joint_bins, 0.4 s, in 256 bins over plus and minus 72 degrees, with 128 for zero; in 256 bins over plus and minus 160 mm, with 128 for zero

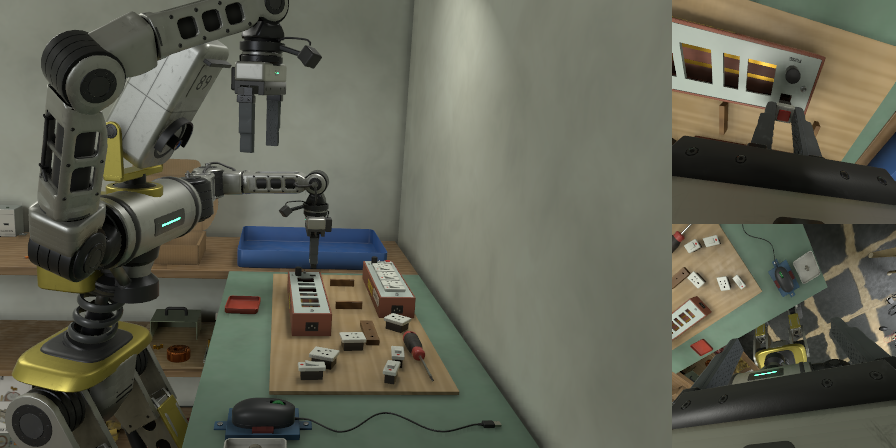R joints 162 20 -119 78 -27 109 -129, 323 -110 1291, 0 0 -100, 0 -100 0, 110. L joints 96 110 -93 103 -91 93 11, 249 564 916, 0 0 -100, -31 95 0, 21. Torso joints 366. Base. Camera 660 -1086 1390, -20 95 -22, 97 22 5

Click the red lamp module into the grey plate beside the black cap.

128 128 128 128 128 128 128 255 126 128 124 128 127 122 129 0 128 128 128 128
